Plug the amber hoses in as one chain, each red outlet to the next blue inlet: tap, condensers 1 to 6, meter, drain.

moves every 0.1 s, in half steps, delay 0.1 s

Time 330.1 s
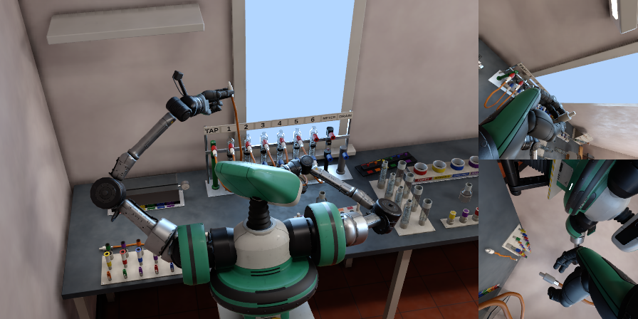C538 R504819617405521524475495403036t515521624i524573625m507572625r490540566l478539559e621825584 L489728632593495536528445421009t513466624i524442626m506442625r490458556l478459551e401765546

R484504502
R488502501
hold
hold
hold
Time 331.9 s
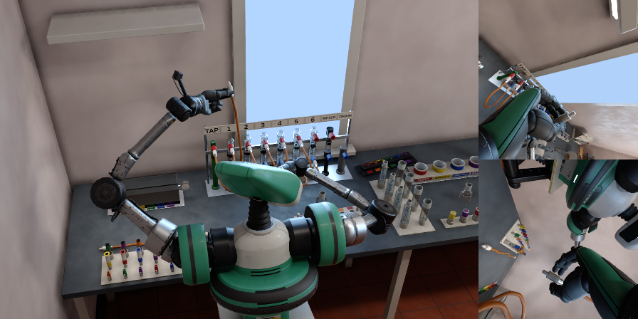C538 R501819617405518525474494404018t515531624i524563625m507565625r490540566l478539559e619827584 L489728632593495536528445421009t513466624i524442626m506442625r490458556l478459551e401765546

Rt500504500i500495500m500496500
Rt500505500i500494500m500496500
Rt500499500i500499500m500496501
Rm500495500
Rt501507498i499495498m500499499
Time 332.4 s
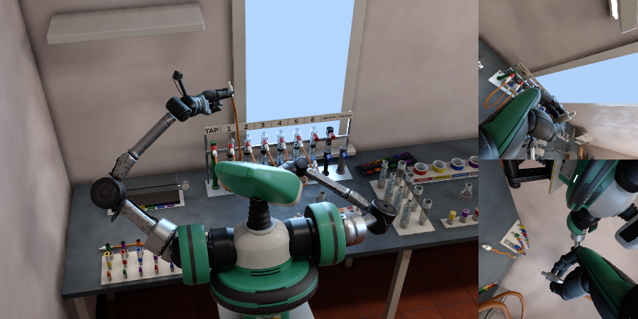C538 R501819617405518525474494404014t515531625i524560626m507559626r490540566l478539559e619827584 L489728632593495536528445421009t513466624i524442626m506442625r490458556l478459551e401765546

Rt501517495i499491497m499497497r500500498l501500499
Rt502520494i499490497m499495497r500500497l501500497
hold
Rr500500497l501500498
R500500500502500501500i497489496m500493497r500500497l500500498
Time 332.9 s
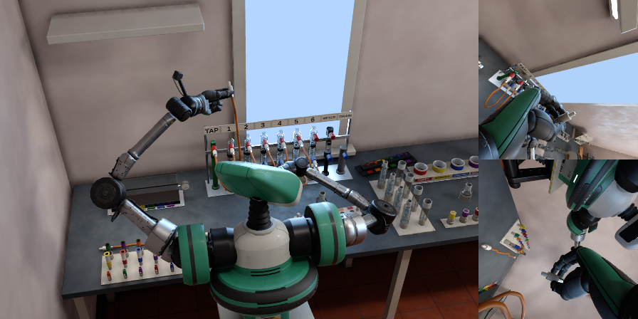C538 R501819617405518525474494404010t514534624i525558626m506559625r490540563l479539556e619827584 L489728632593495536528445421009t513466624i524442626m506442625r490458556l478459551e401765546

R501502503506496501500t503518494r500500497l500500498 L497502497497496501500
R503506508512492499500r500500497l500500498 L493504495494492499500
R505510513521488498500r500500497l500501498 L488508493491486500500
R505512518525484498500t503519493i498488496l500501498 L485512494488482501500
R506512520529480498500r499501498l500501498 L484514491486480502500
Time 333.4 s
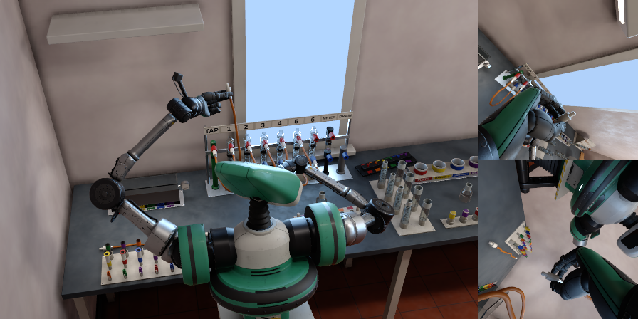C538 R502821620403516519482507402010t514534624i524558626m506559625r491540558l479540553e616827587 L486730631589498545535441427009t513466624i524442626m506442625r490458556l478459551e401763544

R507510523530480496500t503520493 L486516492483478503500
R507510523531480494500m499493497l500501499 L486516492483480503500
R506508520533480495500i497487495m499492496r500501499 L486516492483482503500e505492502
R505506519534480493500t503521492 L485516494483482503500e507492505
R503504519532480492500r500502499 L487518494482482505500
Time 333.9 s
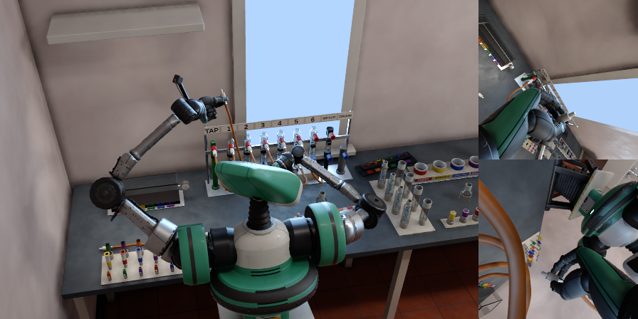C538 R503823625402517506501536407009t514534624i525558626m506559625r490541557l478542551e610826593 L482736630580509559548432444009t513466624i524442626m506442625r490458556l478459551e402761543

R503502519530480491500t503522492 L490520493484484506500
R503500519531480490500i496486495 L490522493484484506500e509494510
R501496518531482490500 L490520493484486506500e510498517
R500496515531482490500 L491520496482486505500
R500496515531482490500 L493522497482488507500
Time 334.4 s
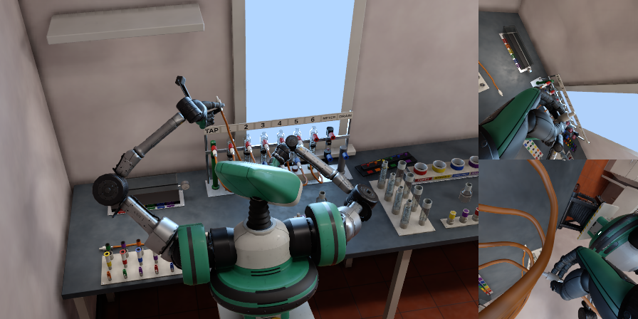C538 R504824629404526494520559422009t514534624i523558626m506558624r490543556l478542551e603821599 L479742629571522567558428462009t513466624i524442626m506442625r490458556l478459551e405759545

R500494515533482490500 L493522495483488508500
R501492513533484490500 L493524495483488508500
R499492513532484488500 L493524495483488508500
R498490514532484488500 L495526498483490510500
R495490515532484488500 L496526498483490510500
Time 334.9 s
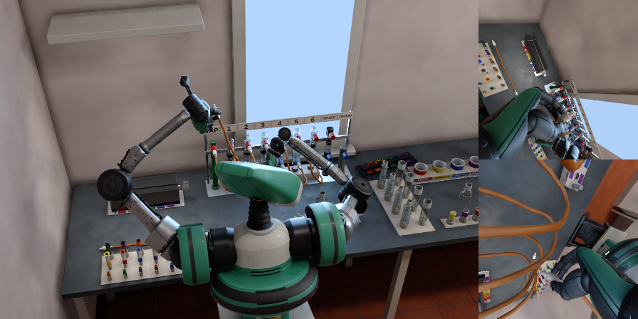C538 R504822633408538489538575446009t514534624i523558626m506558624r490543556l478542551e599815604 L477749628561538570567428480009t513466624i524442626m506442625r490458556l478459551e408755547

R496490514532486488500 L496528498483490510500
R497488512534486487500 L497528497481490509500
R495486511534486487500 L497530497480492511500
R493486512532486486500 L498530499482492512500
R491486511532486488500 L500532500482494512500
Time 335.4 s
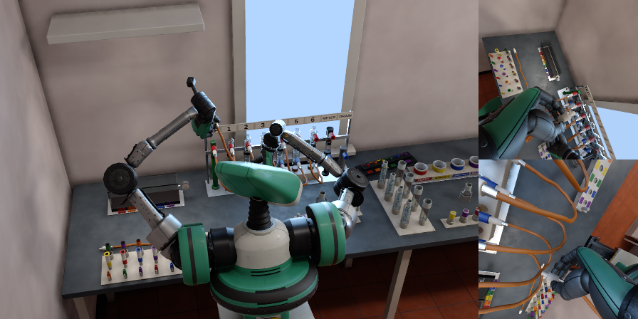C538 R503820637415552490553581475009t514534624i523558626m506559624r490543556l478542551e594808607 L476758628551555566574433497009t513466624i524442626m506442625r490458556l478459551e412753550

R489484510533486489500 L502534501482494512500
R489484510533488489500 L502536501481494513500
R489482510534488487500 L504536502481496513500e524488515
R487482510534488487500 L504538502480498515500e526484511
R485480509533488489500 L505538502480498515500e527488514
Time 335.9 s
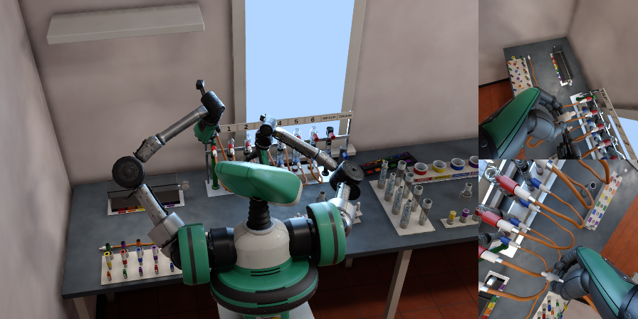C538 R500817640423564499563577507009t514534624i523558626m506559624r490543556l478542551e590802609 L476768628541571557582444511009t513466624i524442626m506442625r490458556l478459551e418750554

R483478510532490488500 L508542501480498515500e528494521
R481478509532490488500 L512546503480500515500
R479478508533490489500 L511546505479502517500
R480478506531490490500i498485494m500493497 L511542505482504516500
R485482504523492493500 L509532504487502514500
